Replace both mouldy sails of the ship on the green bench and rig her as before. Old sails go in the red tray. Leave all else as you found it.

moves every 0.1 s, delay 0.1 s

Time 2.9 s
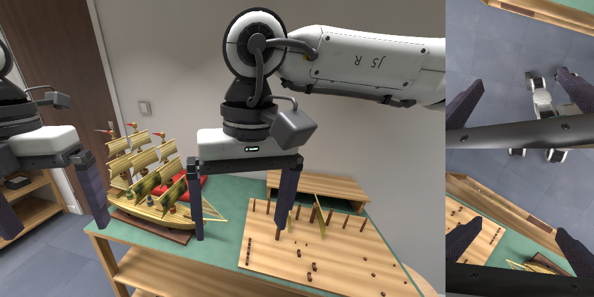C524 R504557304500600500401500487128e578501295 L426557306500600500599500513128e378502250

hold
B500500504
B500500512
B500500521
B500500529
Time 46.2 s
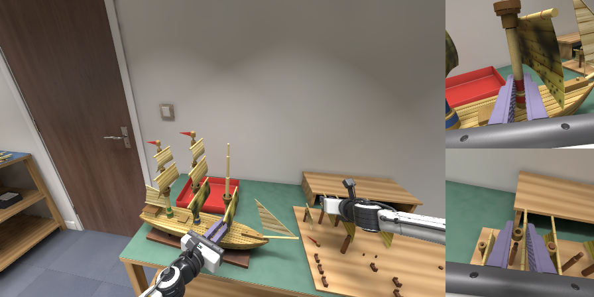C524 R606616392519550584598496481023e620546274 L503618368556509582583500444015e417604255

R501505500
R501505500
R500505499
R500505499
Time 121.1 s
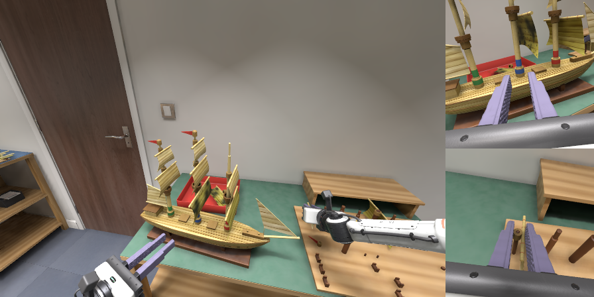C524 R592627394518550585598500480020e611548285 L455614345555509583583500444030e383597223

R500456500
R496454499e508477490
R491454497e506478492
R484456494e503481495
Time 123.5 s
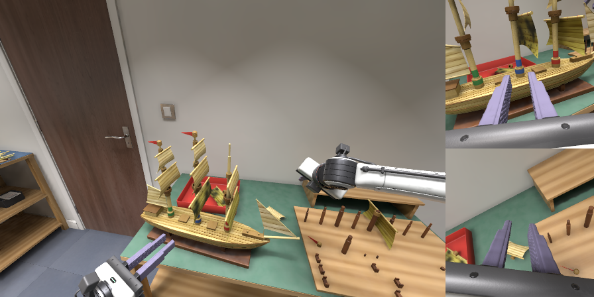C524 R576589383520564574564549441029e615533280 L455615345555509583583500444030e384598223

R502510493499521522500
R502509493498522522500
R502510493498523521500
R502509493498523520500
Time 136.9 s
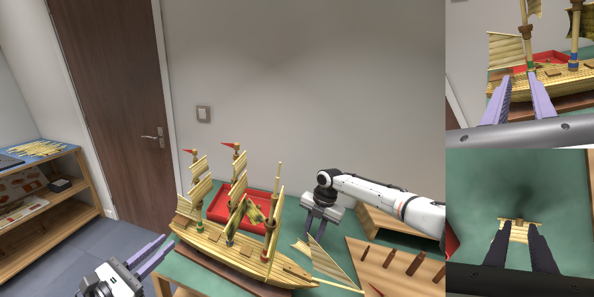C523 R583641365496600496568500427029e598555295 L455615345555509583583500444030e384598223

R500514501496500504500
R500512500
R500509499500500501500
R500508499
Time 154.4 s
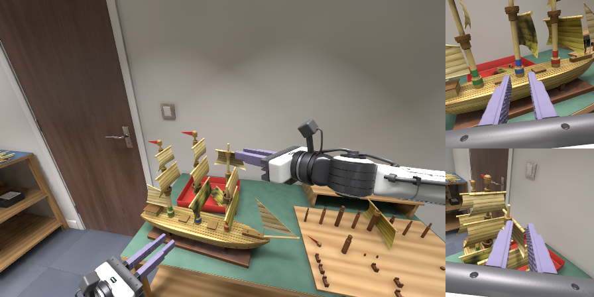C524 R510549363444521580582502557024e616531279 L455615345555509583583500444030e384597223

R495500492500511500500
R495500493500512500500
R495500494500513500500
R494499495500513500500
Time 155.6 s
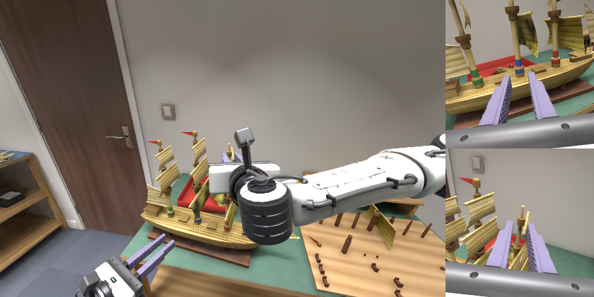C524 R502548357493522597600502507024e580526304 L455615345555509583583500444030e384597223

R496500500500508499500
R495500501500507500500
R496500500500506500500
R498500500
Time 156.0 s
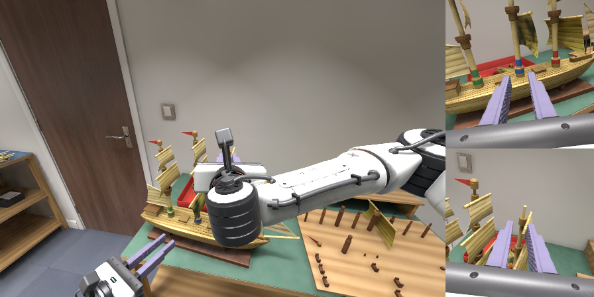C524 R500549358503522598600502497024e572525306 L455615345555509583583500444030e384597223

R499499500500501500500
hold
hold
hold
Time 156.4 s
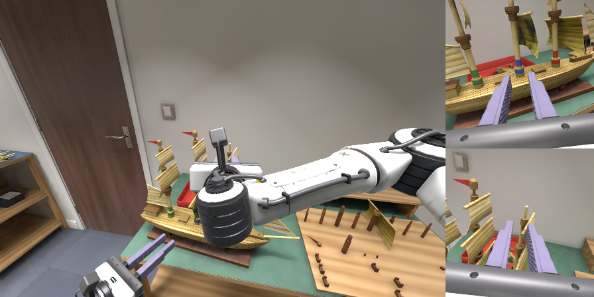C524 R500548358505522597600501495024e570525306 L455615345555509583583500444030e384597223

R500496494500500500506
R500491488
R499489485
R500488483e497487498
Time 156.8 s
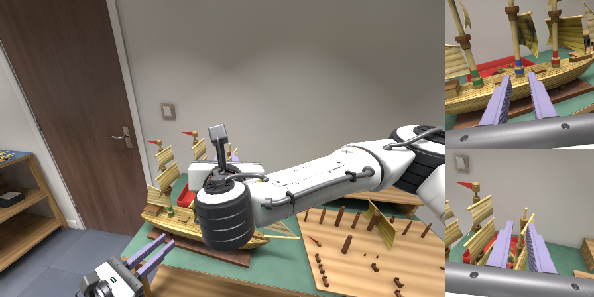C524 R500546354505522597600501495024e569524306 L455615346555509583583500444030e384597223

R503487480497497501500e505482494
R508488479494495501500
R519498487492493501500
R528510498490492502500
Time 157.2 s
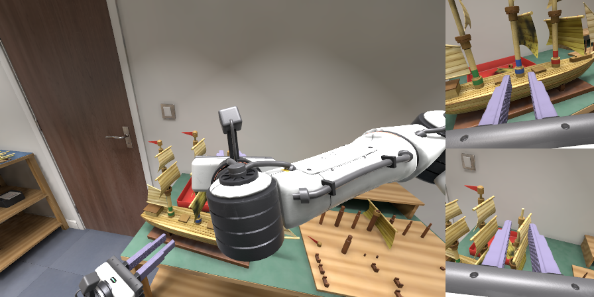C523 R502541346499528596600502501030e572518304 L455615346555509583583500444030e384598223

R534522510489492502500
R536531518490493502500
R535537521492495501500
R533539521493497500500
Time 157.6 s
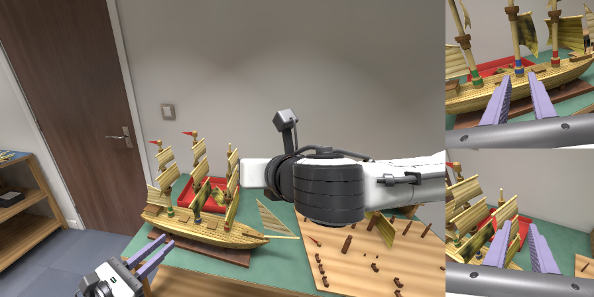C524 R519554351487543589599507512030e603529292 L455615345555509583583500444030e384598223

R533539520495499500500
R534540516496500500500
R536540512497501499500
R538540508
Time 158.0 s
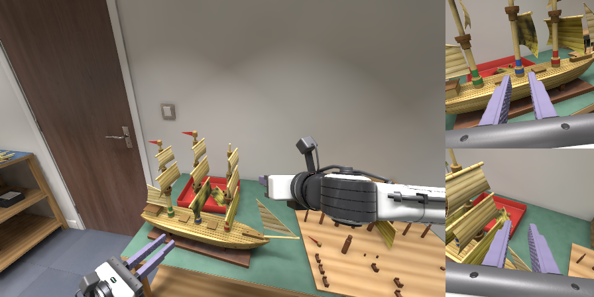C524 R534572359486549586599507512030e616538280 L455615345555509583583500444030e384598223

R538540504499502498500
R539539502499503498500
R539539502500503498500
R540540501500503498500
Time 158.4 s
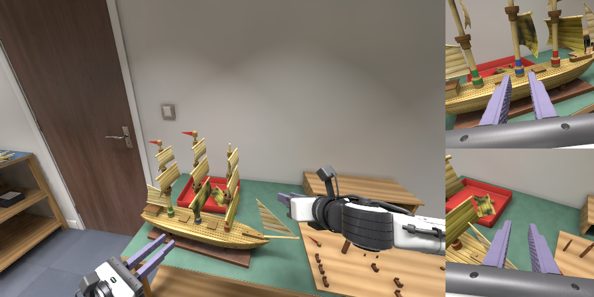C524 R552590360491550586600504508030e624544268 L455615345555509583583500444030e384598223

R540539500500503498500
R539539501500503498500
R537541500
R536541499500502499500
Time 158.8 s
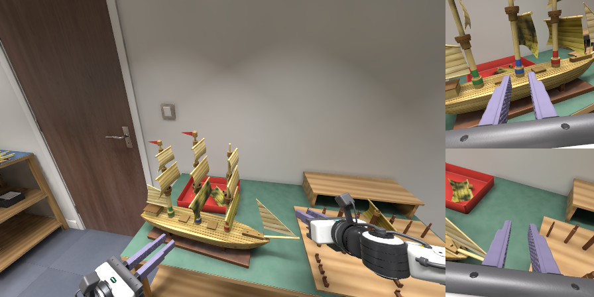C524 R569608360495550587600502505030e628546259 L455615345555509583583500444030e384598223

R536542498500502499500
R534543499500502499500
R532544498
R529542498500501499500e497508505
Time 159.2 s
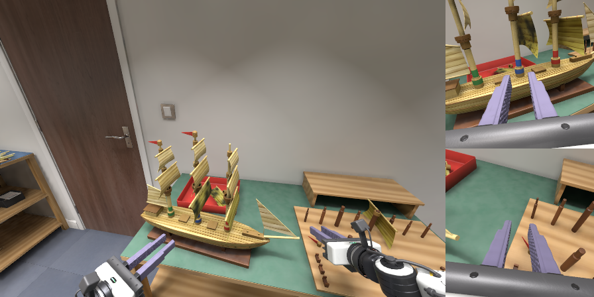C523 R583625359498550587600501502030e628548256 L455615345555509583583500444030e384598223

R523534498e497506506
R515524499
R507513499
hold
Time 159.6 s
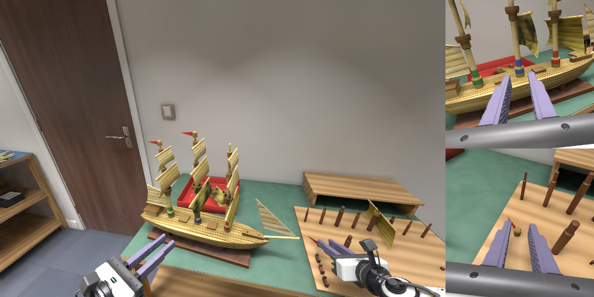C524 R591638358499550587600500502030e627552258 L455615345555509583583500444030e384598223

R501500500
hold
R500501501
R498505506
R496510511499500500500
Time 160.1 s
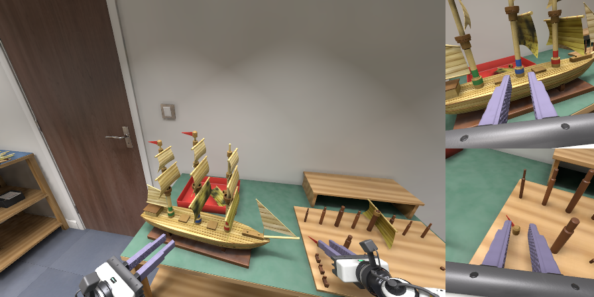C523 R592640359499550587600500501030e626553260 L455615346555509583583500444030e384598223

R497510511
R499508509
R500508507
R499507507
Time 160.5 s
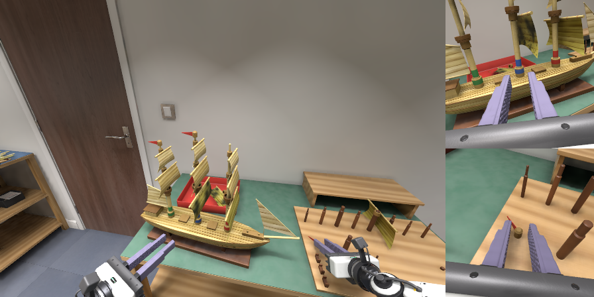C523 R591644363499551586600500502030e624556264 L455615345555509583583500444030e384598223

R500504505
hold
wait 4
R501499500
hold
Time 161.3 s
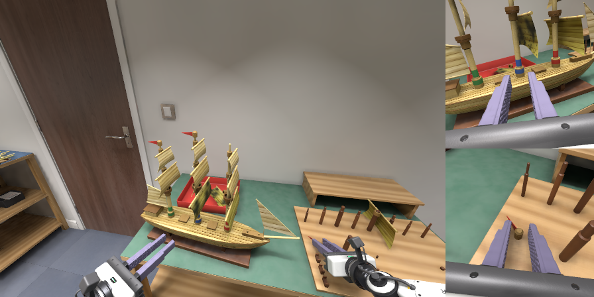C524 R591645365499551586600500502030e623557265 L455615345555509583583500444030e384598223

hold
hold
R500500500500500500471
hold
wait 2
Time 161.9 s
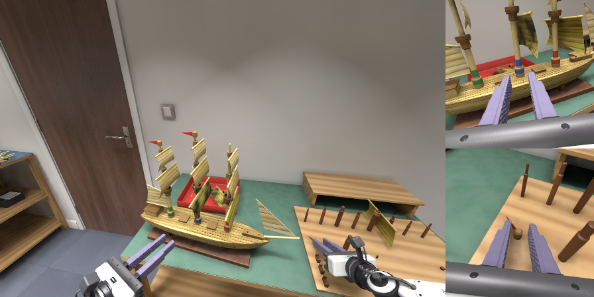C524 R591645365499551586600500502026e624556265 L455615345555509583583500444030e384598223

hold
hold
R500497500
R500492500
R498480501
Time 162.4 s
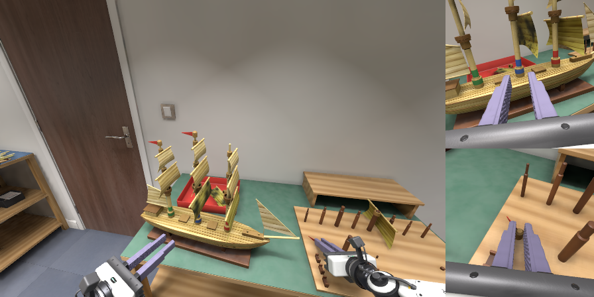C524 R591644364499551586600500501014e624556264 L455615345555509583583500444030e384598223

R495466501
R490456502500498500500
R483452504500497500500
R477452505500496500500
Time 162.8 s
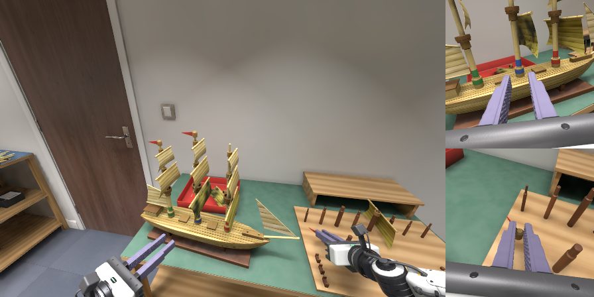C524 R589630365498551586600500502014e627550260 L455615346555509583583500444030e384598223

R473453506500495500500
R471453507500494500500
R470454506500493500500
R470454506500492500500
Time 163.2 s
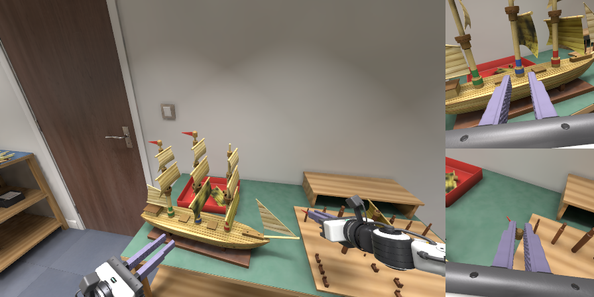C524 R577609368492551586600500510014e628545258 L455615346555509583583500444030e384598223

R470454506500492500500
R469455506500491500500e497488509 Le500500501
R468455506500491501500
R468455506500491501500
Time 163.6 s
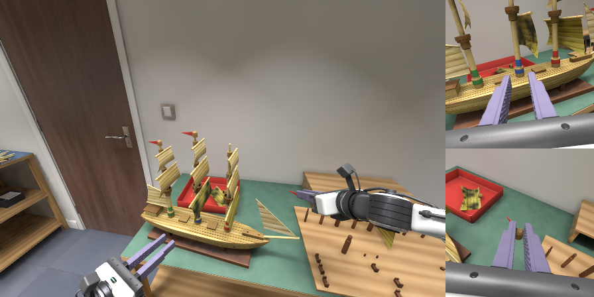C524 R562586371480551584597500524014e627539261 L455615345555509583583500444030e384598223

R468456505500491500500
R468456505500491500500
R467455506500491500500
R467455505500490501500
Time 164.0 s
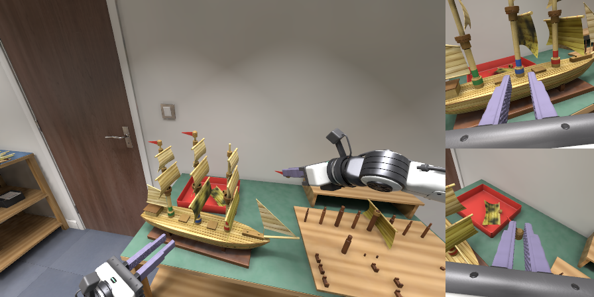C524 R548566374468551580593500537014e623533269 L455615345555509583583500444030e384598223

R466457504500491501500e486481518
R465458504500491500500e483477519
R463459503500492500500
R461461500501492501500
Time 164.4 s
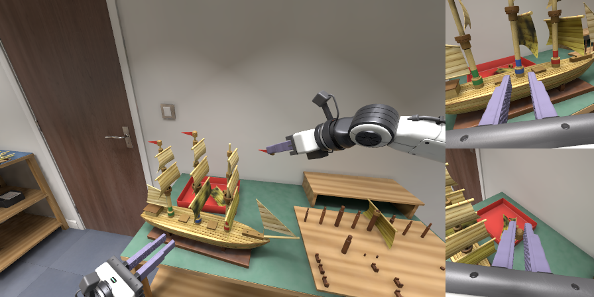C523 R534548376458551575587500548014e618526276 L455615346555509583583500444030e384598223

R458466498501493500500
R455473493500494500500
R452484487500495500500
R458495485e481487512
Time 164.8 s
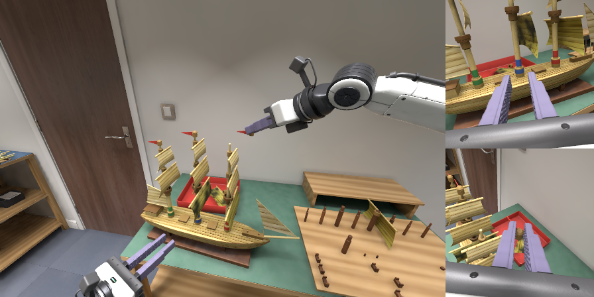C524 R515533375450551570582501558014e608519285 L455615345555509583583500444030e384598223

R469503485500498501500e487491507
R482505489
hold
hold
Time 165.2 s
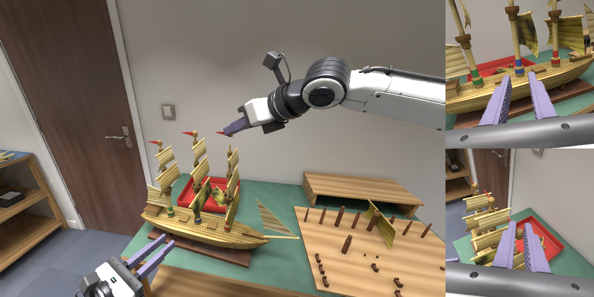C524 R501533369447550569580501560014e601515289 L455615345555509583583500444030e384598223

hold
R500500500
R500502499
R500504499500501499500
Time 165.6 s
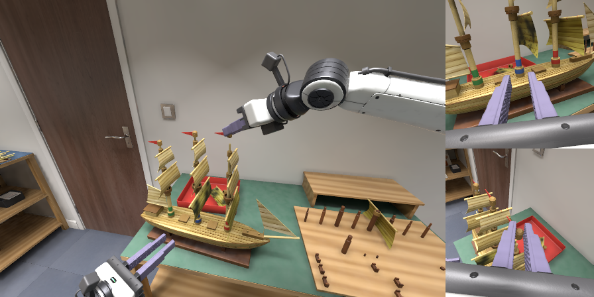C524 R501533369447550568580501561014e602515289 L455615345555509583583500444030e384598223

R501505499
R501505499500501499500
R501506499
R500506499500501500500
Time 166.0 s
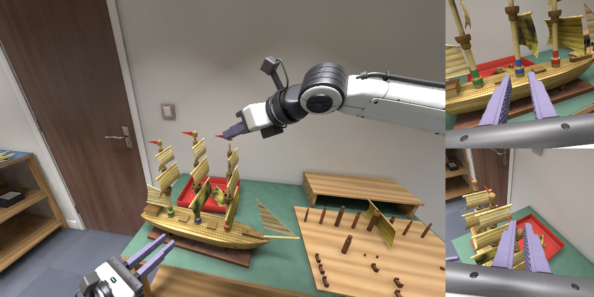C524 R501536368449551569580500559014e602515289 L455615345555509583583500444030e384598223

R501505499
R501504499
R500503500500500499500
R500503500
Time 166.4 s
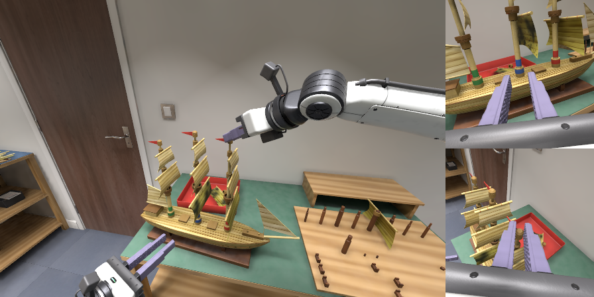C524 R501538368449551569581500559014e602516289 L455615345555509583583500444030e384598223

R500503500
R500504500
R500505500
R500505500
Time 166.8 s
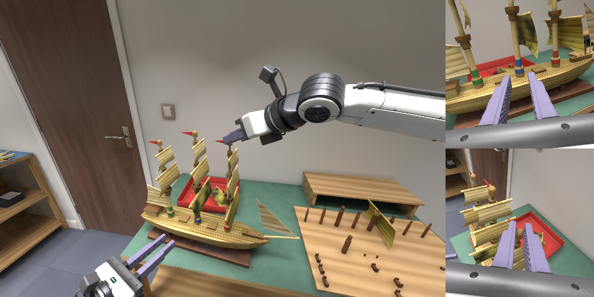C524 R501540368450552570581499559014e602517289 L455615345555509583583500444030e384598223

R500504500
R500503500
hold
hold
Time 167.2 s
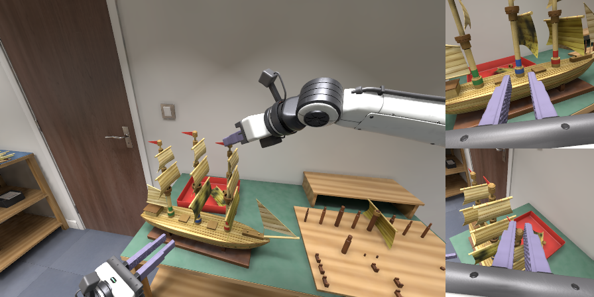C523 R501541368450551570581499559014e602517289 L455615346555509583583500444030e384598223

hold
R500501500500500500516
hold
hold
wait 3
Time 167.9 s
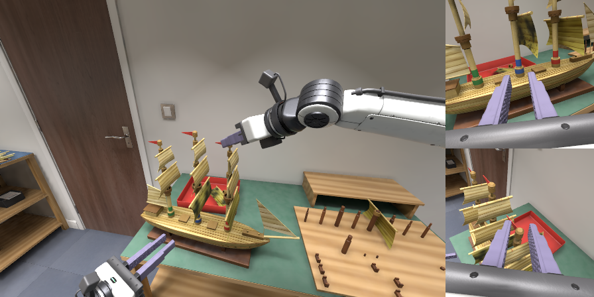C524 R501541368450551570581500559030e602517289 L455615345555509583583500444030e384598223

R500498500
R500494500501500501500
R499489501503500503500
R498489502508499506500
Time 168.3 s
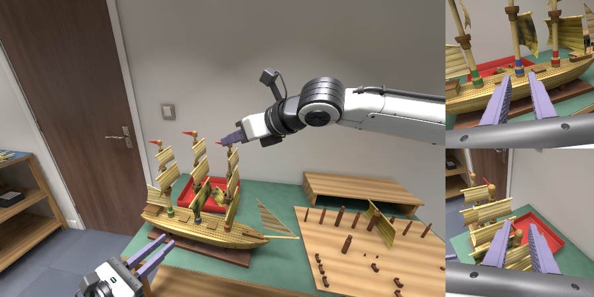C524 R501538368449549571581500559030e603517289 L455615345555509583583500444030e384598223

R498493504513497510500
R497495505516496513500
R497496504517496514500
R497498502514497512500
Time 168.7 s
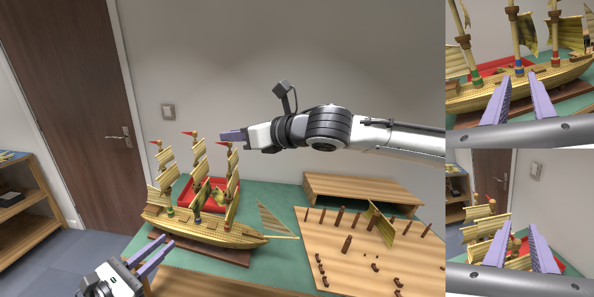C524 R500536370440526576578500562030e607525287 L455615345555509583583500444030e384598223

R497498501511498509500
R499498501507499505500
hold
hold
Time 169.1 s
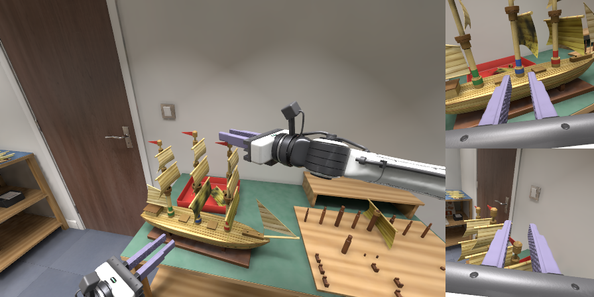C524 R499536370436509576577500564030e610536286 L455615345555509583583500444030e384597223

R500500500500500500470
hold
hold
hold
R500501500
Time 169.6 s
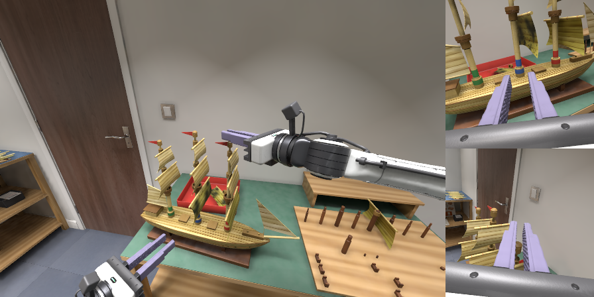C524 R499535370436509576577500564000e610537286 L455615345555509583583500444030e384598223

R500503500
R500505500
R499507501
R499509501
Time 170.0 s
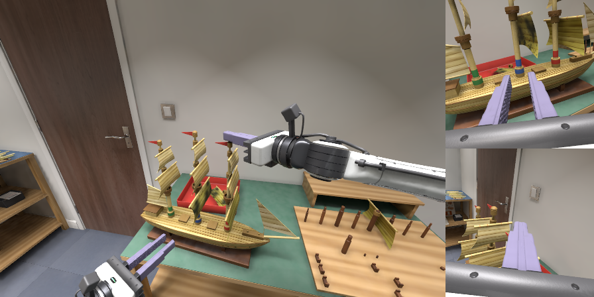C524 R499537370436509576577500564000e610537286 L455615345555509583583500444030e384598223

R499511501
R500514501
R500517501498500499500
R500519502
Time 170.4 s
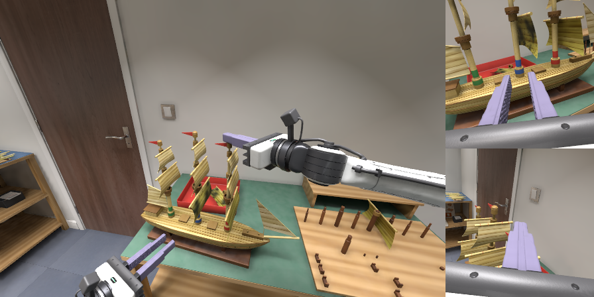C523 R499538370436507576577499564000e610540287 L455615346555509583583500444030e384598224

R500522502
R500525503
R500528503
R500530503
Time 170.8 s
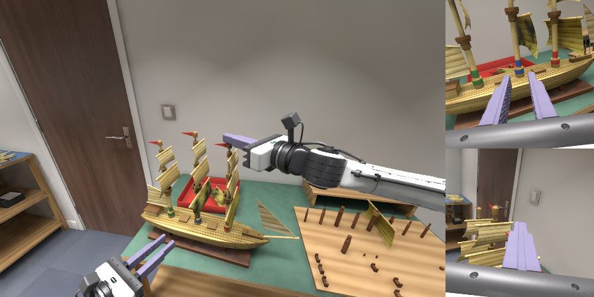C523 R499538370436504576576498564000e610542287 L455615346555509583583500444030e384598224

R500531504
R501533505
hold
hold
